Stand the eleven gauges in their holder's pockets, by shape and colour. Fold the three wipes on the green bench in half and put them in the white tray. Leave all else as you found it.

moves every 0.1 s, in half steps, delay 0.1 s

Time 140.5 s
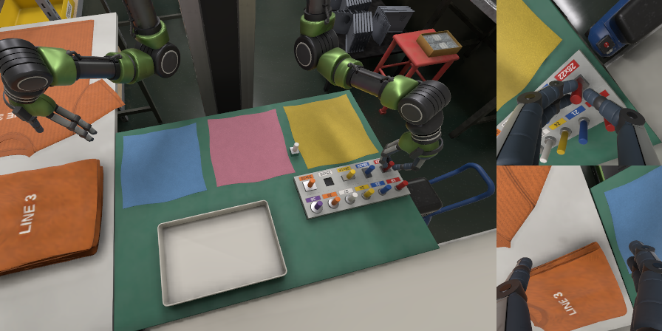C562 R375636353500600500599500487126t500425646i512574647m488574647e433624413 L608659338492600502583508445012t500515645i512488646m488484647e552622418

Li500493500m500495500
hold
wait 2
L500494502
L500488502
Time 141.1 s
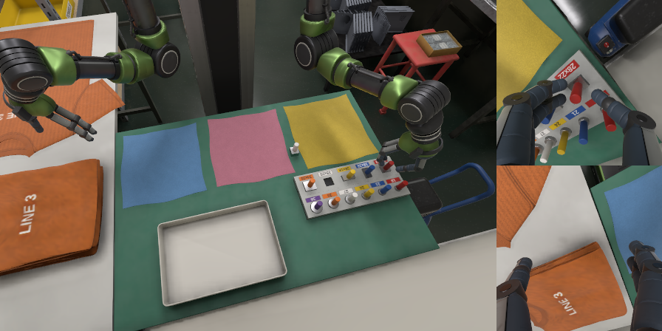C562 R375636353500600500599500487126t500425646i512574647m488574647e433624413 L608659339492600502583508445033t500525645i512476646m488475647e552622418

L500476502
L498464502
L498450502
L494440502
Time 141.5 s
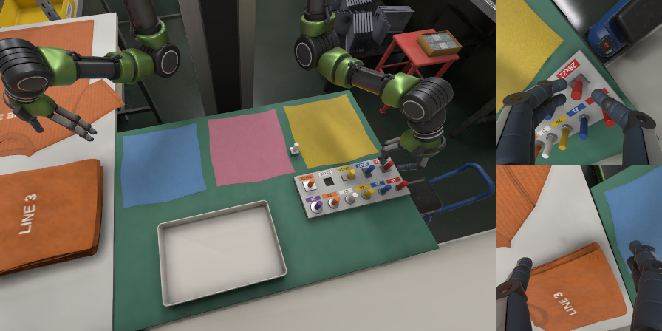C562 R375636353500600500599500487126t500425646i512574647m488574647e433624413 L608657339492600502583508445033t500525645i512476646m488475647e552622417

L479438506
L461444511
L438460517
L422478522
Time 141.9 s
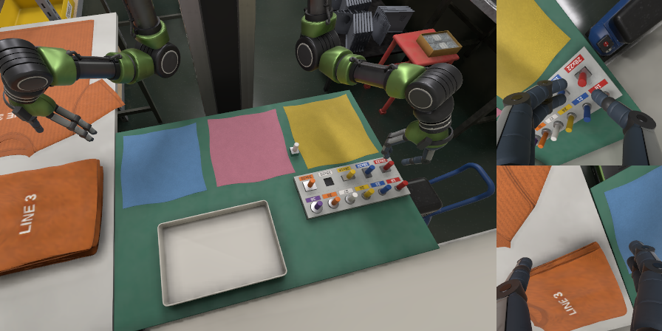C562 R375636353500600500599500487126t500425646i512574647m488574647e433624413 L604647339492600502583507445033t500525645i512476646m488475647e551622417

L412490523
L408498525500500498500
L406500525
L406502527500500498500
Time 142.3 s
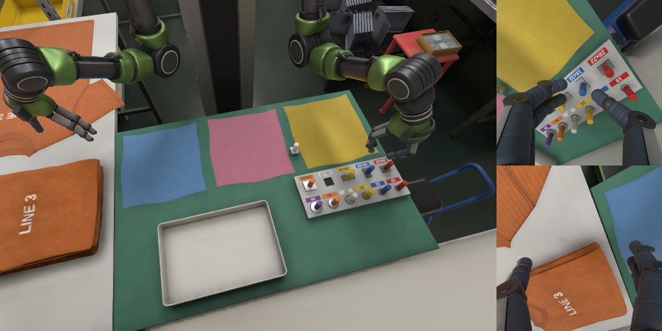C562 R375636353500600500599500487126t500425646i512574647m488574647e433624413 L591645343493600502583507445033t500525645i512476646m488475647e545623424

L406502527500500498500
L406502527500500498500
L406500525500500498500
L408500525500500498500
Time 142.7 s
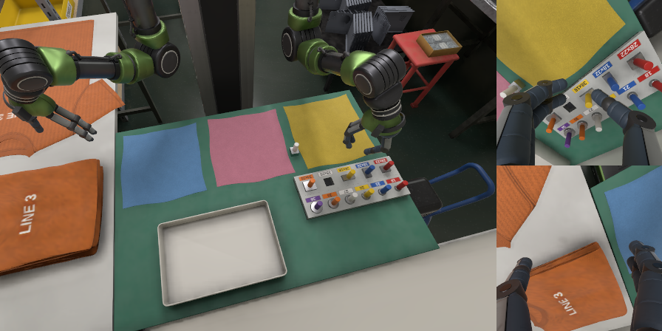C562 R375636353500600500599500487126t500425646i512574647m488574647e433624413 L576645346495600502583505445033t500525645i512476646m488475647e541624431

L408500525500502498500
L408502525500502498500
L406502525
L406502527500500498500
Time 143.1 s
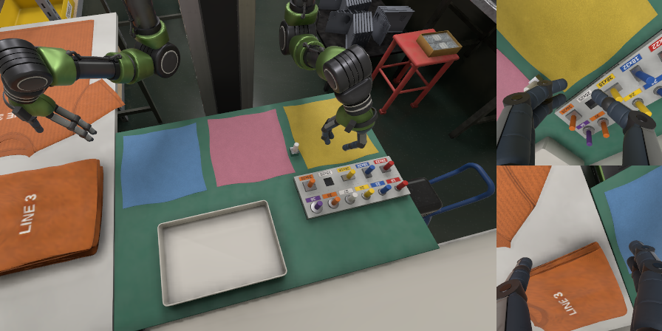C562 R374636353500600500599500487126t500425646i512574647m488574647e433624413 L563645349497600502583504444033t500525645i512476646m488475647e540624436

L408502525
L410504525
L416516523
L428532520
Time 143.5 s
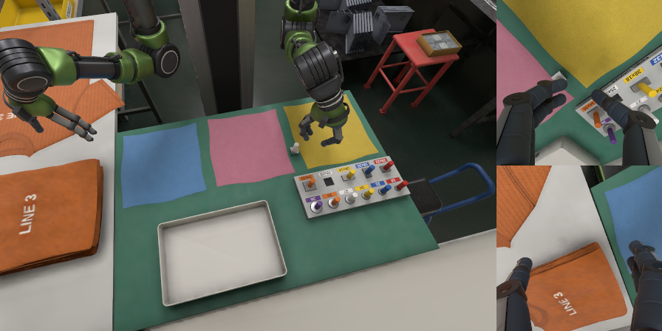C562 R374636353500600500599500487126t500425646i512574647m488574647e433624413 L546646354498600502583503444033t500525645i512476646m488475647e540624442

L449548516
L471558510
L487558507
L496552504
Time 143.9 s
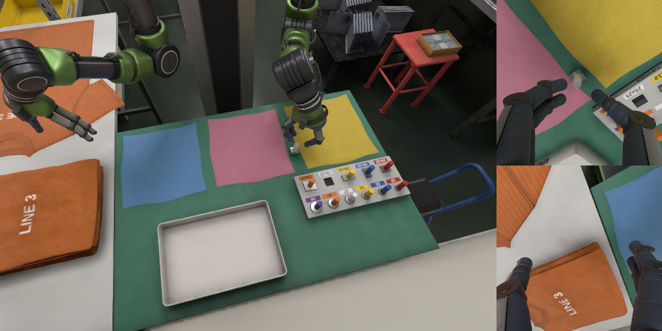C562 R374636353500600500599500487126t500425646i512574647m488574647e433624413 L538653356498600502583503445033t500525645i512476646m488475647e541624445

L498538504
L500526502
L500514502
hold
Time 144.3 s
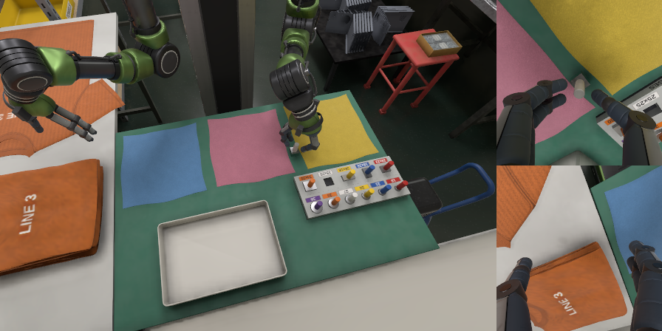C562 R374636353500600500599500487126t500425646i512574647m488574647e433624413 L538660356497600502583503444033t500525645i512476646m488475647e542624447

hold
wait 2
L502500502m500501500
L504500504t500496499i500503499m500504499
Lt500498500i500503500m500503500
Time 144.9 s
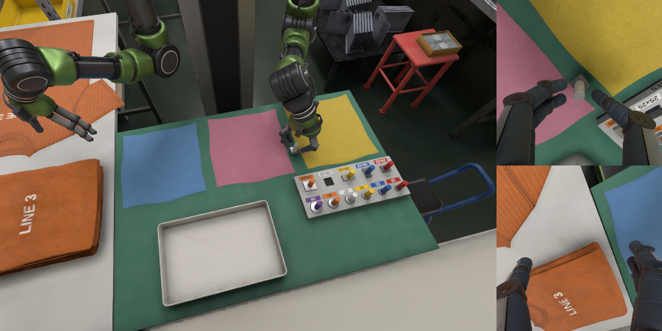C562 R374636353500600500599500487126t500425646i512574647m488574647e433624413 L538660356497600502583503444032t500525645i512476646m488476646e542624447

Lt500497500
Lt500492498i500506499m500506499
Lt500499500i500501500m500501500
Lt500495499i500504499m500505499
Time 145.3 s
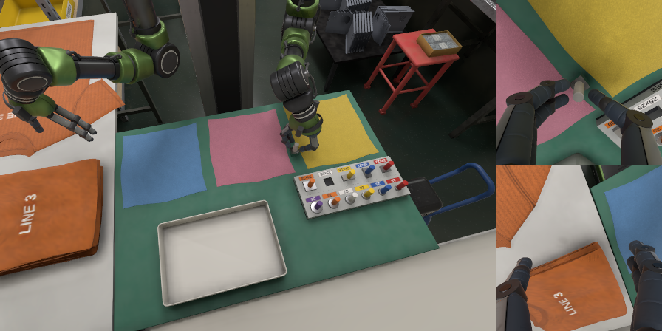C562 R374636353500600500599500487126t500425646i512574647m488574647e433624413 L538660356497600502583503444020t500518644i512481646m488481646e542624447

Lt500503502i500498501m500499501
Lt500498500i500501500m500502500
Lt500498501i500503501m500503501
Lt500496500m500504500
Li500504500m500504500
Lt500496500i500505500m500505500
Lt500496500i500505500m500505500
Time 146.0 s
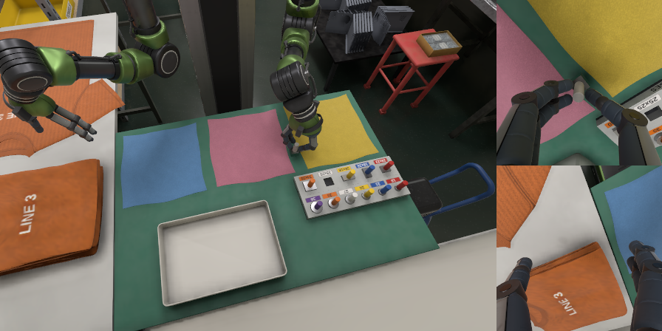C562 R374636353500600500599500487126t500425646i512574647m488574647e433624413 L538660356497600502583503444015t500516645i512484647m488485646e542624447

Li500504500m500505500
Lt500501500i500505500m500505500
Li500505500m500505500
Li500505500m500501500
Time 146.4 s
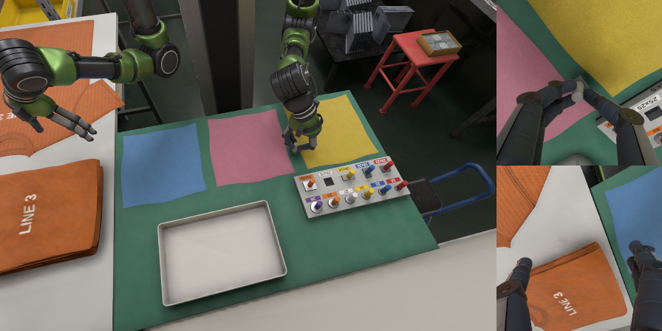C562 R374636353500600500599500487126t500425646i512574647m488574647e433624413 L538660356497600502583503444008t500514645i512489647m488490647e542624447

Lt500497499i500501499m500502499
Lt500491497i500504498m500505498
Lt500486495i500508496m500509496
Li500509496m500510496
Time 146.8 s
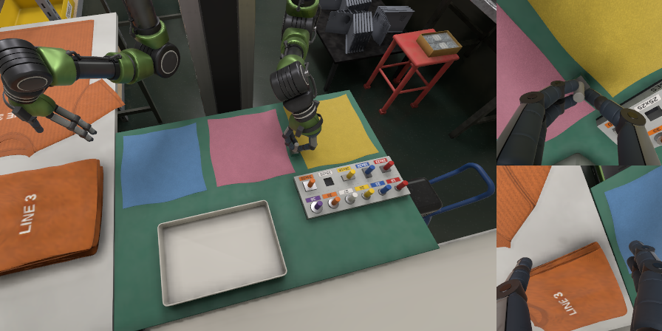C562 R374636353500600500599500487126t500425646i512574647m488574647e433624413 L538660356497600502583503444005t500513645i512491646m488492647e542624447

Lt500489495i500510495m500510495
Lt500489495i500511495
hold
Lm500509496
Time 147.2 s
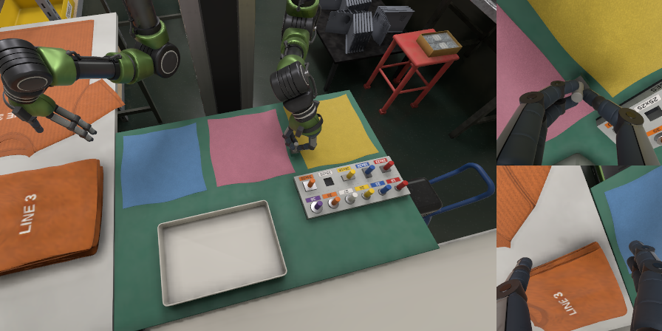C562 R374636353500600500599500487126t500425646i512574647m488574647e433624413 L538660356497600502583503444002t500511644i512491646m488493646e542624447

hold
Lt500488495i500511495m500510496
Li500512495
L502496502
L502490502
L500480502
L500464502
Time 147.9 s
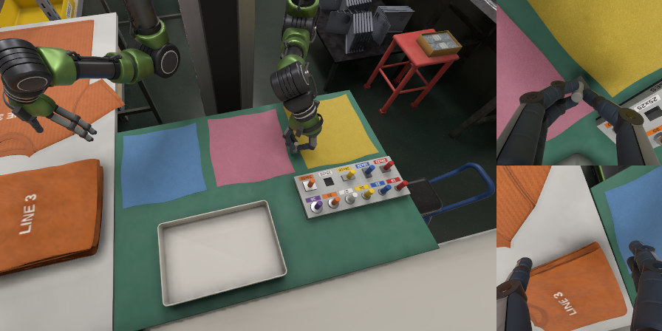C562 R374636353500600500599500487126t500425646i512574647m488574647e433624413 L539660356497600502583503444002t500511644i512491646m488493646e542624447

L500446500
L504428498
L509420491
L524428476
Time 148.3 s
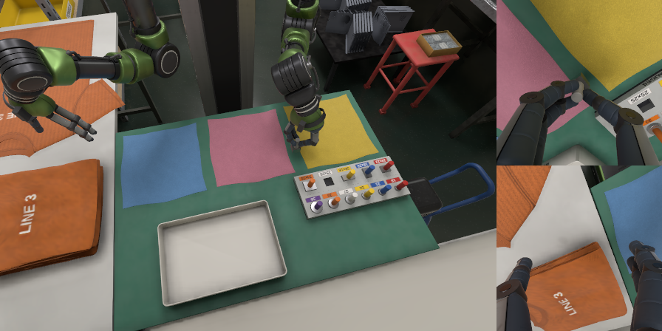C562 R374636353500600500599500487126t500425646i512574647m488574647e433624413 L539652356497600502583503444002t500511644i512491646m488493646e541624444

L540444457502498500500
L553464442502496498500
L560478432502494498500
L564486429502494498500
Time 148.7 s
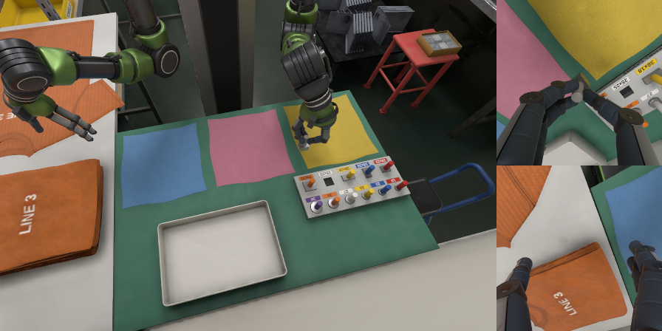C562 R374636353500600500599500487126t500425646i512574647m488574647e433624413 L545643349497600503584504446002t500511644i512491646m488493646e539624433

L564490427502494498500
L564490427502494496500
L564494429502494496500
L557510434502494496500
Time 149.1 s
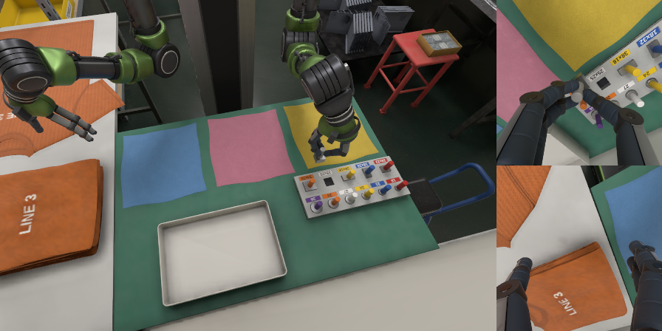C562 R374636353500600500599500487126t500425646i512574647m488574647e433624413 L553642339498600504585504448002t500511644i512491646m488493646e540623423

L550532446502494498500
L533550462
L520558481
L508552495
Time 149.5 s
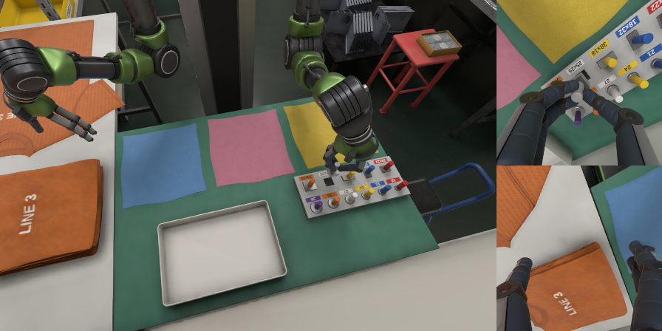C562 R374636353500600500599500487126t500425646i512574647m488574647e433624413 L561646329499600506587504451002t500511644i512491646m488493646e541622414

L502538500
L500522502
hold
hold
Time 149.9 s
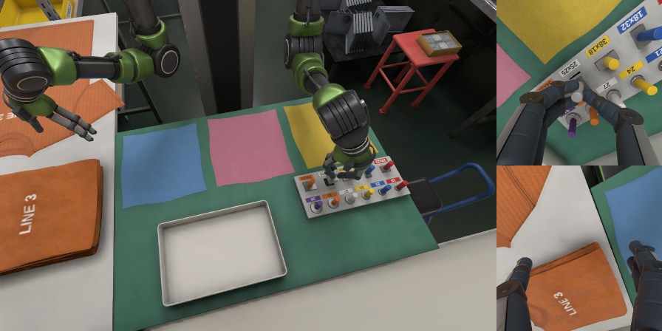C562 R374636353500600500599500487126t500425646i512574647m488574647e433624413 L562653328499600506587504451002t500511644i512491646m488493646e541622416

hold
hold
hold
L500500502498500504500
L500502500497500508500
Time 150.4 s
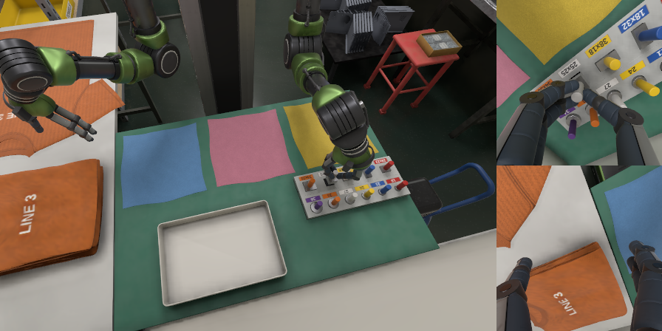C562 R374636353500600500599500487126t500425646i512574647m488574647e433624413 L562653328499600506587504451002t500511644i512491646m488493646e541622416

L500506500497500510500
L500508502497500508500
L500508502
L500506502
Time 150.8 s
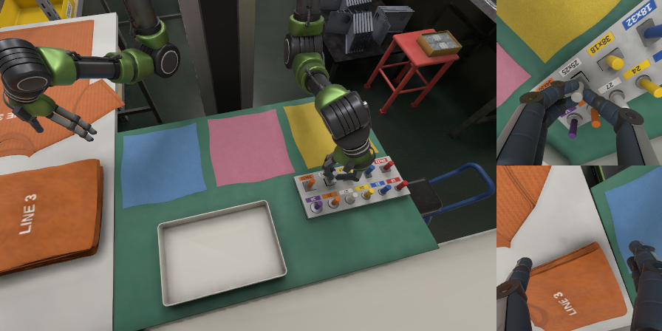C562 R375636353500600500599500487126t500425646i512574647m488574647e433624413 L562655328495600504587507451002t500511644i512491646m488493646e542622416

L500504502
L500504502
L500506502
L500506502
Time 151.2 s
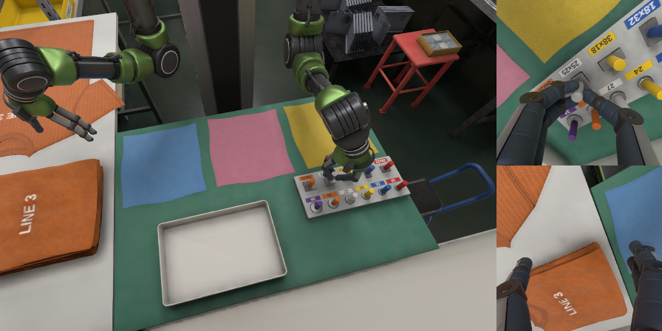C562 R374636353500600500599500487126t500425646i512574647m488574647e433624413 L562656328494600504587507451002t500511644i512491646m488493646e542622417

L500508502
L502508502
L502508502
L502508502
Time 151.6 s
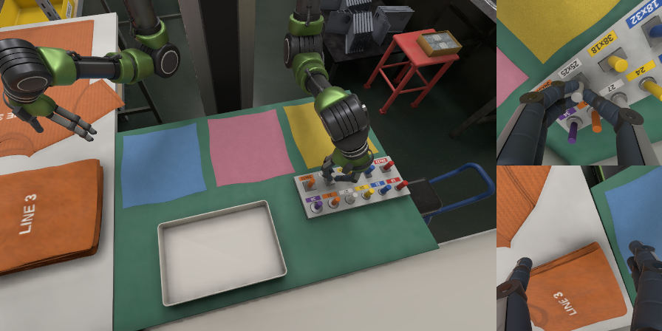C562 R374636353500600500599500487126t500425646i512574647m488574647e433624413 L562657328494600504587507451002t500511644i512491646m488493646e542622417

L500508502
hold
L500504502
L500502502
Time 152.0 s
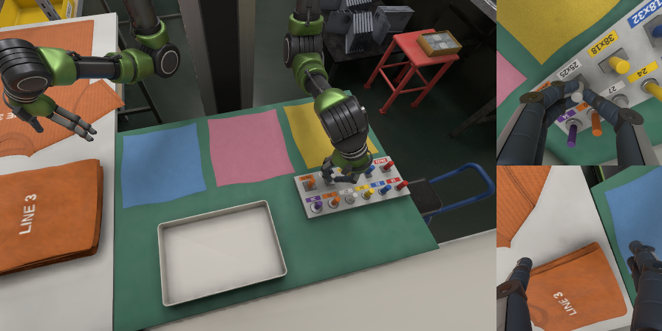C562 R374636353500600500599500487126t500425646i512574647m488574647e433624413 L562658328494600504587507451002t500511644i512491646m488493646e542622418

L500502502
L500502502
hold
L500502502
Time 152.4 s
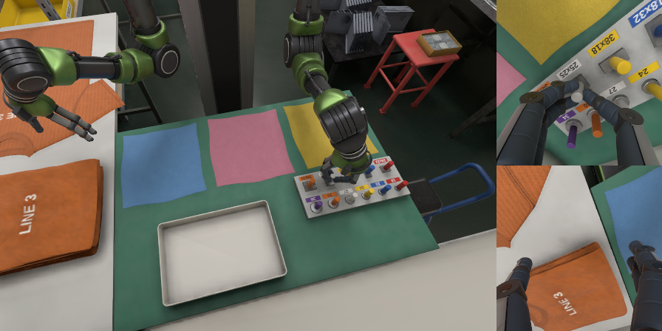C562 R374636353500600500599500487126t500425646i512574647m488574647e433624413 L562659328494600504587507451002t500511644i512491646m488493646e541622418

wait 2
Lt500491497i500510496m500507497
Lt500497499i500503499m500502499
Lt500501500i500499500m500499500
Lt500502500i500498500m500498500
Lt500503500i500497500m500497500
Lt500504500i500496500m500495500
L502500502t500513500i500486500m500482500
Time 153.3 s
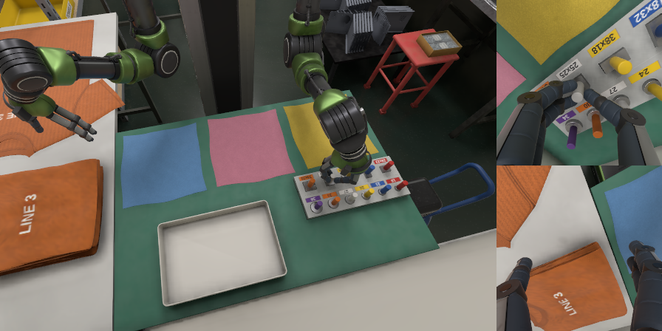C562 R374636353500600500599500487126t500425646i512574647m488574647e433624413 L562659328494600504587507451008t500515645i512488647m488491646e541622418

Lt500511501i500486500m500481500
Lt500507500i500490500m500488500
Li500497500m500497500
hold
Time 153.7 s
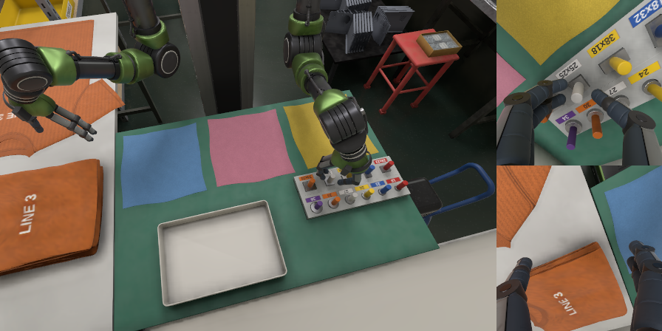C562 R374636353500600500599500487126t500425646i512574647m488574647e433624413 L562659328494600504587507451033t500525645i512476647m488476646e542623418

hold
R504498500500498500500t500508500i500492500m500492500 L500496502t500505500i500495500m500495500
R508500499500496500500t500512500i500488500m500488500 L500494502
R514500495500492500500t500511500i500489500m500489500 L500488502i500495500
R523502490500488500500t500510499i500490499m500490499 L500482502
R533502485500482500500t500511500i500489500m500489500 L500474502
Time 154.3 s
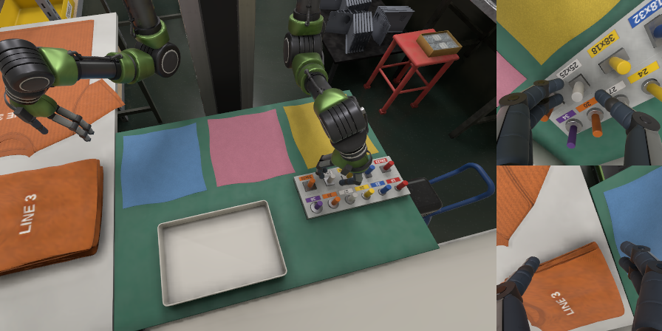C562 R376636352500600500600500491105t500438646i512560647m488560647e433624414 L562658328494600504587507451043t500530645i512471647m488471646e542622418

R542502479500478500500t500511500i500489500m500489500 L500468502
R550504476500474500500t500512500i500488500m500488500 L500462502
R558504473500470500500t500511500i500489500m500489500 L500458504
R565506467500466498500t500511500i500489500m500489500 L496454506
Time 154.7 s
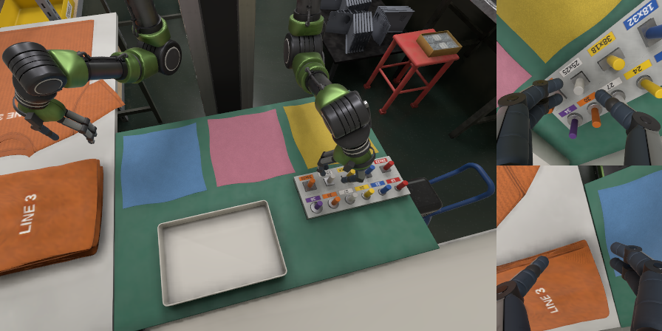C562 R382637349500600500600500502080t500451646i512548647m488548647e434624415 L562654328494600504587507451043t500530645i512470647m488470646e542622417

R571506465500462498500t500511500i500488500m500488500 L491452511
R577506464498458498500t500512500i500488500m500488500 L482456521500502500500
R581506462498456500500t500502500i500498500m500498500 L474464530500504500500
R585508465498456498500t500510498i500492499m500492499 L465478539500512500500
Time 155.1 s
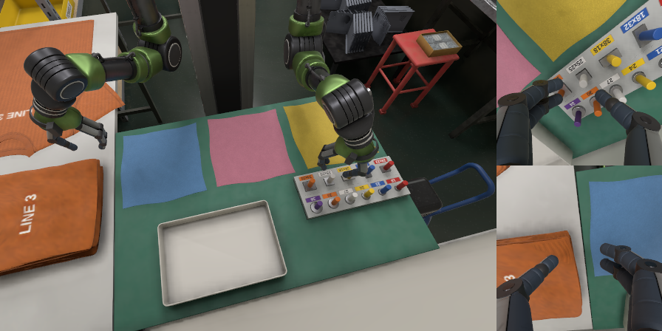C562 R395638342500600500597500526053t500464646i512534647m488534647e434624419 L560646330494600504586507450043t500530645i512470647m488470646e541622417

R589508467500456498500t500502500i500499500m500499500 L460488543500518500500
R591508471500454498500t500510498i500492499m500492499 L458498547500524500500
R594508477500454498500t500501500i500498500m500498500 L456502547498528500500
R596510483500454498500t500507499i500494499m500494499 L456504547498530500500
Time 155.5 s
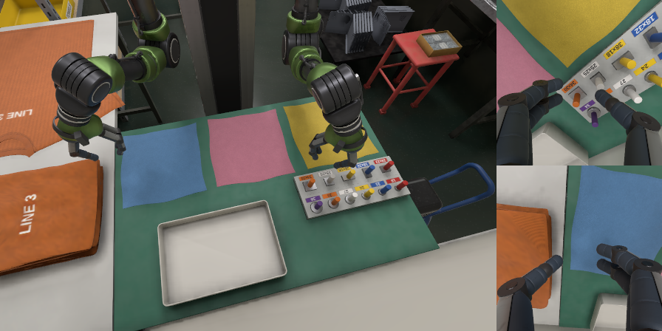C562 R407640338500600501589500546042t500471645i512530646m488530646e433624420 L554645336495600504582506442043t500530645i512470647m488470646e540623422

R597510488500454498500t500498501i500501500m500501500 L456504547498530500500
R597510496500454498500 L456504547498530500500
R598510502500452498500i500502501m500502501 L456504547498528500500
R598508510498452498500 L456506547498530500500
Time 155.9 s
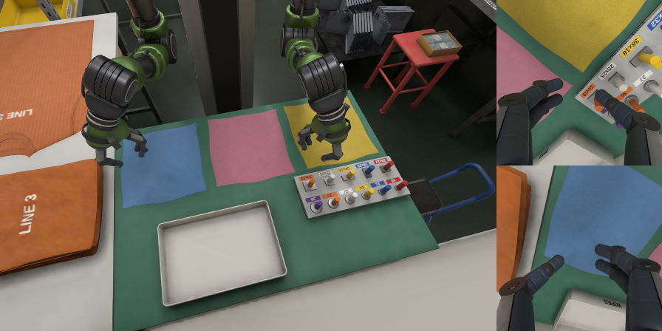C562 R424642335500600501573499569043t500470645i512530646m488530646e431624424 L546646344496600503570505428043t500530645i512470647m488470646e539624433

R595508516498454498500 L456506547498528500500
R594508524500454498500 L456506547498530500500
R592510529500454498500 L456504547498530500500
R592510535500454498500 L456504547500530500500
